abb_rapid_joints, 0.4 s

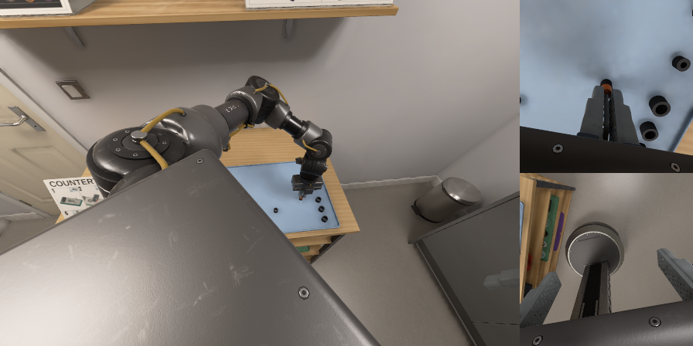R joints 125 33 -105 130 -74 25 -173, 408 -207 412, 0 0 -100, 0 -100 0, 110. L joints 73 32 -109 90 -62 -14 21, 488 258 47, 0 0 -100, 82 -57 0, 8. Torso joints 917. Base. Head 52 54. Camera 96 57 753, 37 46 -81, 78 -62 0
T_ROB_R: MoveAbsJ [124.8,32.6,-105.3,130.3,-74.0,24.7,-172.7], vmax, fine, tool0;
T_ROB_R: g_MoveTo 110.0;
T_ROB_L: MoveAbsJ [73.0,32.4,-108.9,89.9,-61.6,-14.2,21.4], vmax, fine, tool0;
T_ROB_L: g_MoveTo 7.8;
Set_torso [916.6];
Set_base [0.0,0.0,0.0];
Set_head [51.5,53.9];

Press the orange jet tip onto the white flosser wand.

T_ROB_L: MoveAbsJ [74.1,32.8,-108.4,91.5,-62.9,-14.0,22.5], vmax, fine, tool0;
T_ROB_L: g_MoveTo 0.0;
Set_base [0.2,0.0,0.0];
Set_head [51.4,53.9];
